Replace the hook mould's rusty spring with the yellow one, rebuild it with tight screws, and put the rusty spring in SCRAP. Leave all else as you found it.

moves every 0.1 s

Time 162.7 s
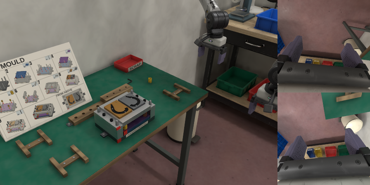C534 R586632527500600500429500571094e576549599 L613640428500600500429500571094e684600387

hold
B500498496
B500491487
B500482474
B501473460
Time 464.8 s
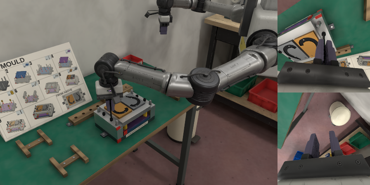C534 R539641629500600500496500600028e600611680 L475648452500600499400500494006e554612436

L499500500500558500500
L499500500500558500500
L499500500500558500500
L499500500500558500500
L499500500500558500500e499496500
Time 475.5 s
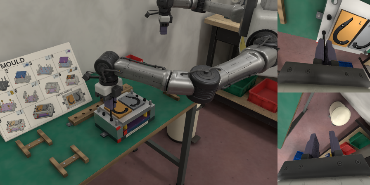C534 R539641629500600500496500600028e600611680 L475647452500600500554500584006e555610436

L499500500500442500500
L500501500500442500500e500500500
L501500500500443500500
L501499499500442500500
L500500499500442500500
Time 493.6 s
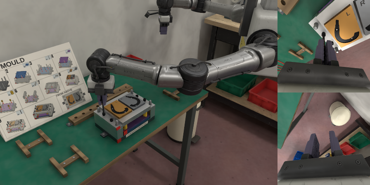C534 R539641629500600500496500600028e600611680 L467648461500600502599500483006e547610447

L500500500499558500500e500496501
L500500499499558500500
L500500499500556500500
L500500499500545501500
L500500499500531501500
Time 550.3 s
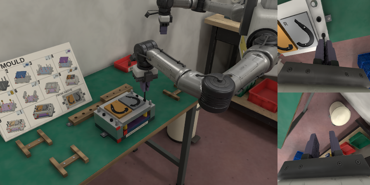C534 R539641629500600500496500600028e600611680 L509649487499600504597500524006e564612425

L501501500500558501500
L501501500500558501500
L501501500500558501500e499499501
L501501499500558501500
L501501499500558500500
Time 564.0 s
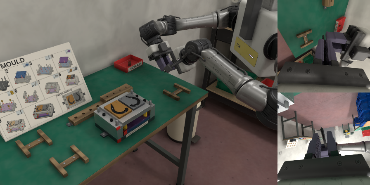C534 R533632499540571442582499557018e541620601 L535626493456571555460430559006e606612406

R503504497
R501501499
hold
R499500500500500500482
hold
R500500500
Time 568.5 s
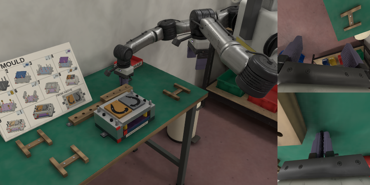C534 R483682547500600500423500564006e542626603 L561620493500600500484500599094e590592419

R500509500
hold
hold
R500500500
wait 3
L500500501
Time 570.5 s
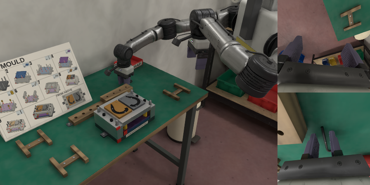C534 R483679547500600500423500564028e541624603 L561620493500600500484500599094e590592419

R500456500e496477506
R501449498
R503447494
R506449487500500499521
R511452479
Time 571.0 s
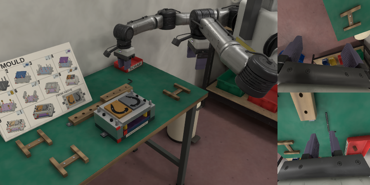C534 R485651543500600499423501564028e540611604 L561620493500600500484500599094e590592419

R513456474500500500540
R514460472501500500540
R513467475500500500540e501479482
R510477481500500500540
R506486489500500500534
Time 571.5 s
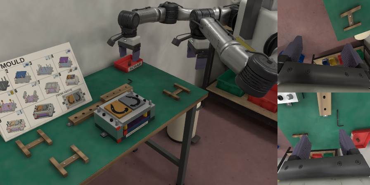C534 R491633530500600500423500564073e540600595 L561620493500600500484500599094e590592419

hold
R500499499
hold
hold
hold
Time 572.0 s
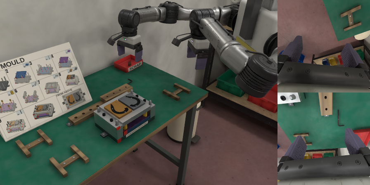C534 R491633530500600500423500564094e541600594 L561620493500600500484500599094e590592419

hold
hold
hold
hold
hold
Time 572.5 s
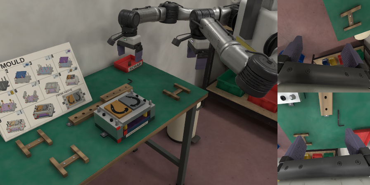C534 R491633530500600500423500564094e540600594 L561620493500600500484500599094e590592419

done
